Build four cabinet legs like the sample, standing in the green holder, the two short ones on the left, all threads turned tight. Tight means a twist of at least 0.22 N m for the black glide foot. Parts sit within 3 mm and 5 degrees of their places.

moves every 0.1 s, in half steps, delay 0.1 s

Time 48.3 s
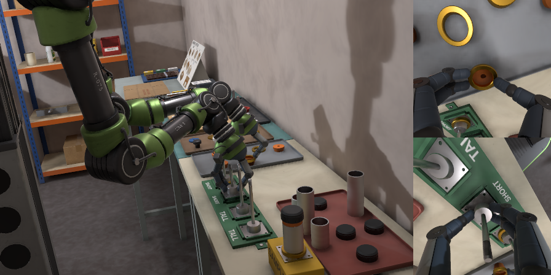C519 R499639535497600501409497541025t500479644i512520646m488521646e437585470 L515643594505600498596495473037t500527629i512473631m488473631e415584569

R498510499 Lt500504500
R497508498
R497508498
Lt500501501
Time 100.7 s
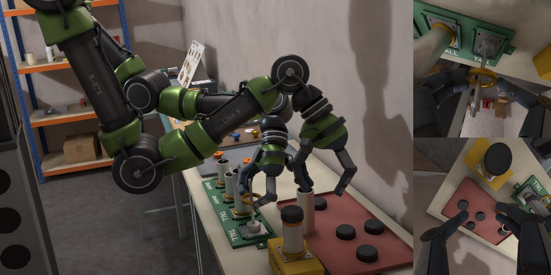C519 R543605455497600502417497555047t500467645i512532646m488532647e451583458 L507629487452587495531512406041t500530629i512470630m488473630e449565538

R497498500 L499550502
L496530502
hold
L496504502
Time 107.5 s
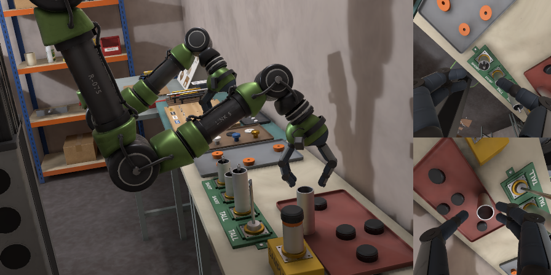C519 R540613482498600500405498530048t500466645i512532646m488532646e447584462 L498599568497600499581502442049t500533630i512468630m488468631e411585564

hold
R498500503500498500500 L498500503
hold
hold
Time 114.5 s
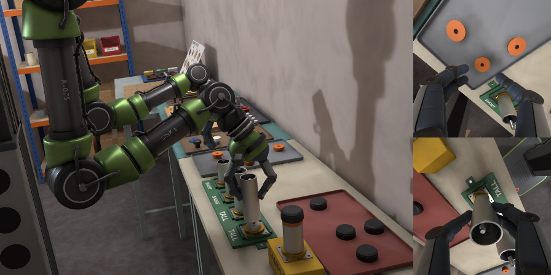C519 R508622488497600500404497527030t500477644i512524646m488525646e420586451 L494629594498600501583502444048t500533646i512468646m488468646e403586565

hold
hold
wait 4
R501502498503500502500 L498526499
R503506500506500505500 L498554499
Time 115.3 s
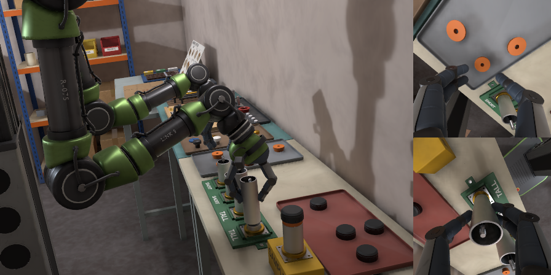C519 R508623488497600500404498527030t500477644i512524646m488525646e420586451 L494629594498600501583502444048t500533646i512468646m488468646e403586565

R504514498 L498574499
R501520498 L498572499
R498522499 L497556500
R497520498 L497538500
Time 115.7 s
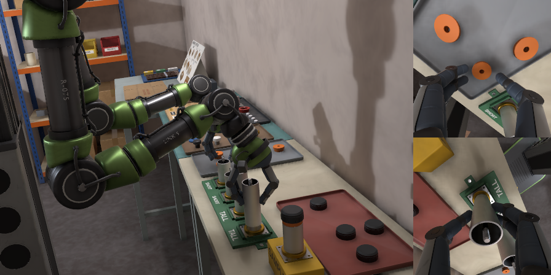C519 R509625488495600503404495527030t500477644i512524646m488525646e420586452 L494640594498600501583503444048t500533646i512468646m488468646e403586565

L497520500
hold
hold
L498500499
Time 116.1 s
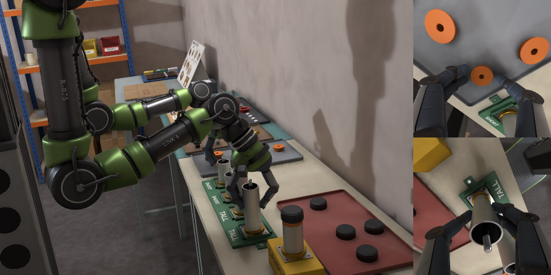C519 R509627487495600503404495527030t500477644i512524646m488525646e419586451 L494644594498600501583502444048t500533646i512468646m488468646e403586565

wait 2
R497500500t500511496i500489497m500489497 Lt500491500i500508500m500508500
Rt500501500i500499500m500499500 Lt500497499i500501500m500502500
Rt500499500i500501500m500501500 Lt500489498i500508499m500508499
Rt500498500i500503500m500503500 Lt500495500i500505500m500505500
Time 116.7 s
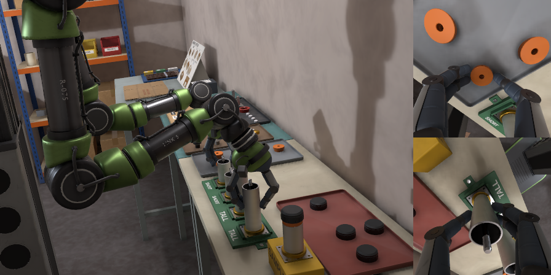C519 R509627488495600503404495527033t500475644i512525646m488526646e419586451 L494644594498600501583502444040t500528645i512472646m488472646e402586565

Rt500497500i500504500m500504500 Li500504500
Rt500494500i500506500m500505500 Lt500498500m500502500
Rt500494501 Lt500488496i500509498m500509498
Ri500503500 Lt500479491i500516495m500516495
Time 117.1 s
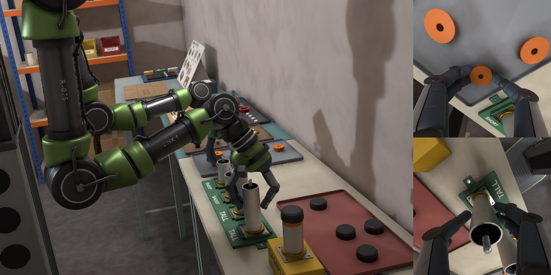C519 R509628488495600503404495527042t500471644i512530646m488530646e419586451 L494644594498600501583502444034t500525646i512474647m488474647e402586565

Lt500476490i500519494m500519494
Rt500499500 Lt500477490i500520493m500520493
R498490499t500499500 L498490499t500478491i500521493m500521493
R498474499 L500476497
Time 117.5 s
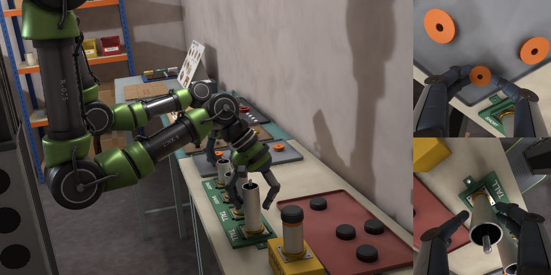C519 R509628488495600503404495527047t500468645i512532646m488531646e419586451 L494644594498600501583502444030t500522644i512475646m488475646e402586565

R498444499 L500452487
R500412500 L502426471500502500500
R503386500500502500500 L504410450
R510370497499504502500 L507406429500504500500
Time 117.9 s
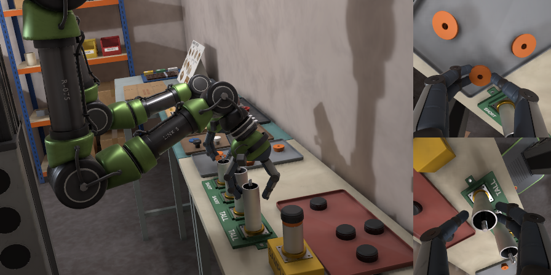C519 R509619488496600503404495527047t500467645i512532646m488531646e421586452 L494636591498600501583502444030t500522644i512475646m488475646e402586565

R533380493499512502500 L508414412500506500500
R567408489499522502500 L510424399500506500500
R597450487500532500500 L511434392499506502500
R616492484500538500500 L513442386499506502500
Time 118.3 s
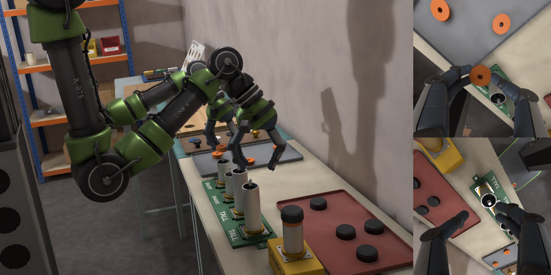C519 R515601487495600503406495534047t500467645i512532646m488531646e431586457 L496623578498600502581503442030t500522644i512475646m488475646e402586563

R623526482498542499500 L512448383499506502500
R622548481498540499500 L513454379500506500500
R618562483497540498500 L512458377498508499500
R615570483497538498500 L510462376498508499500
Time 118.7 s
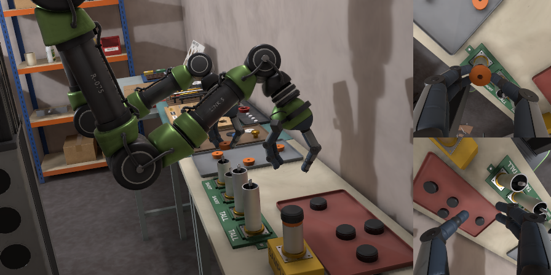C519 R535605484496600504416494554047t500467645i512532646m488531646e447584463 L498615559498600502579503439030t500522644i512475646m488475646e403586562

R615572483497538498500 L512464377498508499500
R612574483498538496500 L513464376500506500500
R612574483498538496500 L513464376500506500500
R612576483498538496500 L513466376499506502500
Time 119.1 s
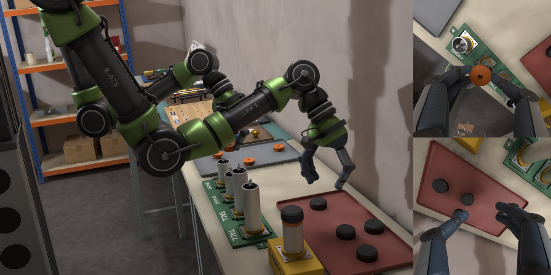C519 R553616482496600503429495570047t500467645i512532646m488531646e461580467 L501609540498600503577503436030t500522644i512475646m488475646e408585560

R611574485497536498500 L511468379497506500500
R606572484498536499500 L510470383497506500500
R588564488498530499500 L509480398498506499500
R563558491500522497500 L507492419
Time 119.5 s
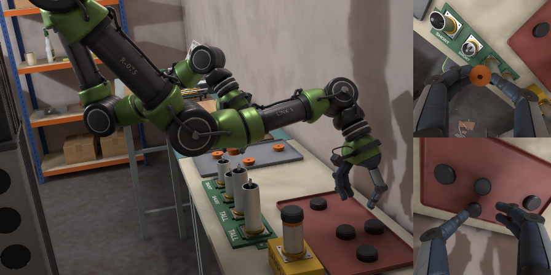C519 R571628479497600503445496583047t500467645i512532646m488531646e477571470 L503605521498600502574503433030t500522644i512475646m488475646e415584555

R536546495 L503504444498504499500
R514532498500506497500 L499508469
R503518502 L498508486
hold
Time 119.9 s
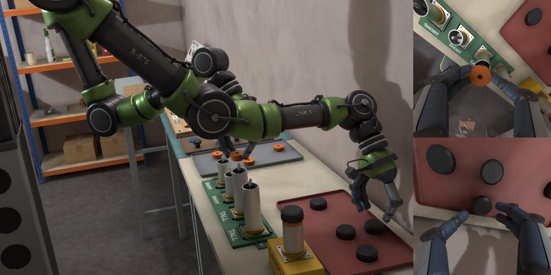C519 R578636478498600503451496587047t500467645i512532646m488531646e488564471 L504605512498600502573503432030t500522644i512475646m488475646e418583552

hold
hold
hold
hold
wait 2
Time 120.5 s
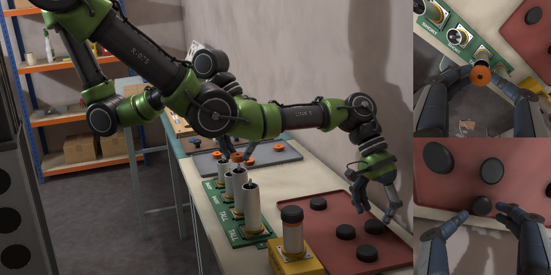C519 R578637478498600503452497587047t500467645i512532646m488531646e488563471 L504606511498600502573503432030t500522644i512475646m488475646e418583552

hold
hold
L498498503t500479492
R497496500
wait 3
R497504500498500499500t500498500i500502500m500503500 L497504498502500501500
R498512503 L497512498
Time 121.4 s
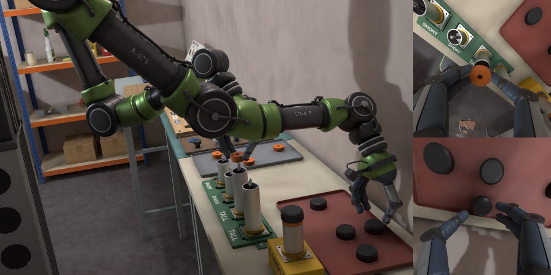C519 R578637478498600503451497587047t500467645i512532646m488532646e488563471 L504605512498600502573503432030t500522644i512475646m488475646e418583552

R498522503m500502500 L497524498503500500500
R497526500500500497500 L498536499
R497528500 L497540500
R497526500 L497538500
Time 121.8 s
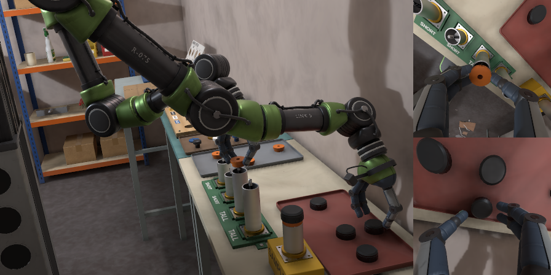C519 R578640479499600502451497587051t500466645i512533646m488534646e489563472 L504610511498600503573504432030t500522644i512475646m488475646e417583552

R497520500 L496530502500500500500
R497512500 L497520500
hold
L499504502
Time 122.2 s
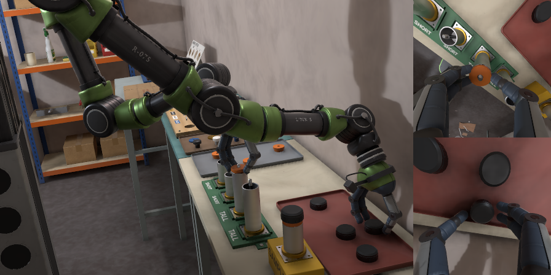C519 R578644478499600502451498587051t500466645i512533646m488534646e490562472 L504614511498600503573504432030t500522644i512475646m488475646e416583552

hold
hold
Rt500508500i500492500m500492500 Lt500489497i500511497m500511497
Rt500502500i500498500m500498500 Lt500499500i500501500m500501500
Rt500510498i500492499m500492499 L497500500t500501500i500499500m500499500
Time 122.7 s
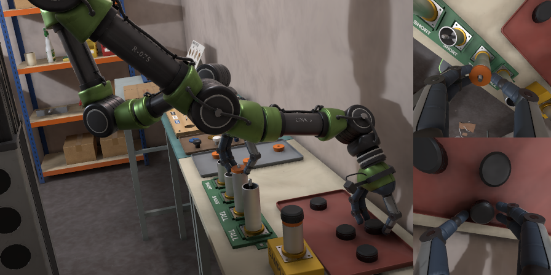C519 R578644478499600502451498587044t500469645i512530646m488531646e490562472 L504615511498600503573504432031t500523644i512475646m488475646e416583552

Rt500504500i500495500m500495500 Lt500502500i500497500m500497500
Lt500503500i500496500m500496500
Rt500503500i500498500 Lt500506500i500494500m500494500
Rt500513496i500491497m500490497 Lt500507500
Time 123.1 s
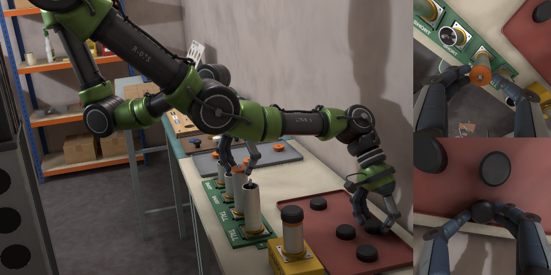C519 R578644478499600502451498587038t500472645i512527647m488527647e490562472 L504615511498600503573504432038t500526645i512472647m488472647e416583552

Rt500523492i500484495m500483495 Lt500505501i500497500m500497500
Rt500524490i500482494m500481494 Lt500503501i500499500m500499500
Rt500524491i500481494m500480494
R493490502i500480494 L497490500t500501500
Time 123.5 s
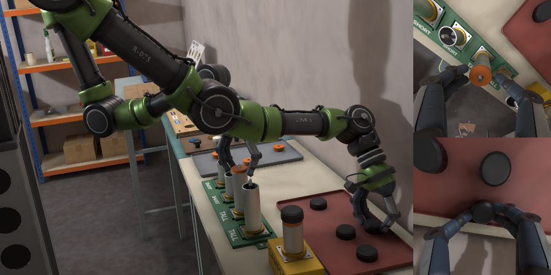C519 R578644478499600502451498587034t500475644i512526646m488526646e490562472 L504615511498600503573504432048t500532645i512468647m488468647e416583552

R488478506500498500500 L497474500
R468462515500494500500 L500452513500498500500
R441448527499486502500 L503432535500496500500
R415438538500480500500 L507440566500492500500
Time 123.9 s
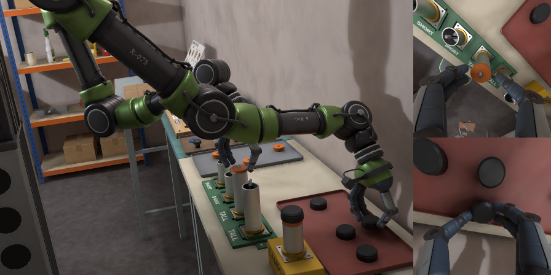C519 R576640480499600502450498587034t500475644i512526646m488526646e487564472 L504611512498600503573504432048t500533645i512468647m488468647e416583552

R396436546500476500500 L511474597500490500500
R388436550500474500500 L513514619500488500500
R385438553499472502500 L515542631500486500500
R387440551499472502500 L515554633500486500500
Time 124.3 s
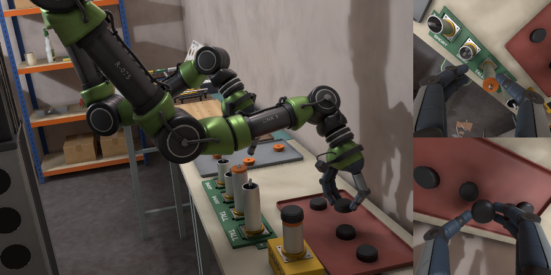C519 R561631486500600502439498580034t500475644i512526646m488526646e471575471 L506607526498600503577503436048t500533645i512468647m488468647e417583555

R387442551500472503500 L518556633500486500500
R387442551500474503500 L516558632500486500500
R385440550500474503500 L516556632501486498500
R385440550499472502500 L516556632501484498500
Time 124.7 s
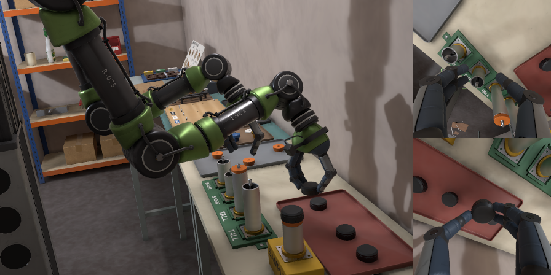C519 R543621494499600502428498570034t500475644i512526646m488526646e456581469 L509616548497600502582503442048t500533645i512468647m488468647e414584560

R387440551499472502500 L516556632501484498500
R387442551500472500500 L516558632501484498500
R387442551502472501500 L518558630501486498500
R388444550500474503500 L517556628501486498500
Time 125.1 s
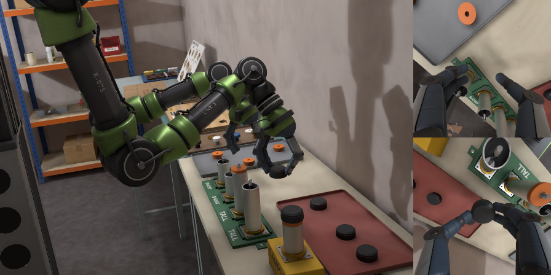C519 R525612502499600501419499558034t500475644i512526646m488526646e445584467 L512625569497600501586503450048t500533645i512468647m488468647e414584564

R392446548500474503500 L517552622501486498500
R406456543500478503500 L512546608500488500500
R422474535500482503500 L510536589501490498500
R445492525500486503500 L506526563
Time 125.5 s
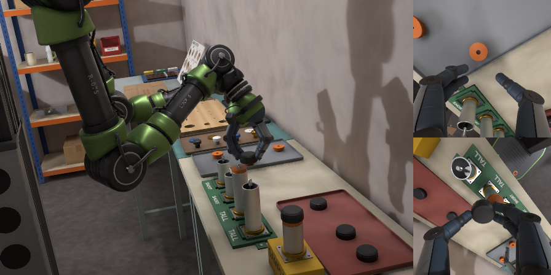C519 R509604510499600501412498547034t500475644i512526646m488526646e438585465 L515634587497600501590503456048t500533645i512468647m488468647e418583568

R467504513 L505516539501496498500
R484506505500496500500 L501508521
hold
L499500502
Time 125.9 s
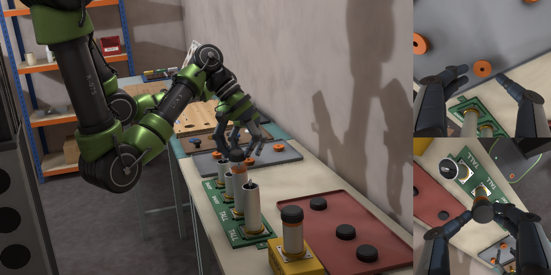C519 R504604512498600500409498542034t500475644i512526646m488526646e435586463 L516637594498600501591503458048t500533645i512468647m488468647e420582571

hold
hold
hold
R498500499
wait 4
R498500496 L500498497
hold
hold
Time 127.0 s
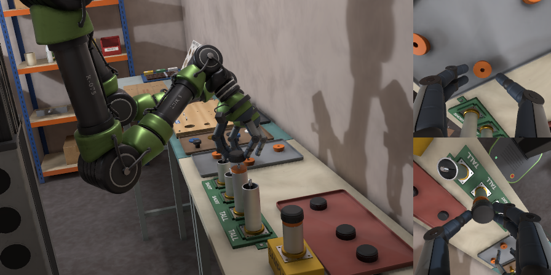C519 R504605512498600500409498542034t500475644i512526646m488526646e435586463 L516637594498600501591503458048t500533645i512468647m488468647e420582571

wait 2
R501506498503500500500 L498506499
R502514497504500501500 L498514499
R502518497 L498522499
R501518498 L498528499
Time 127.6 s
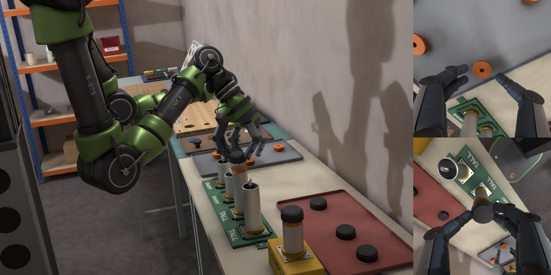C519 R504606512498600501409497542034t500475644i512526646m488526646e435586463 L516638594498600501591503458048t500533645i512468647m488468647e420582571

R501514498 L498528499
R498512499 L498526499
R498508499 L498520499
R498506499 L498514499
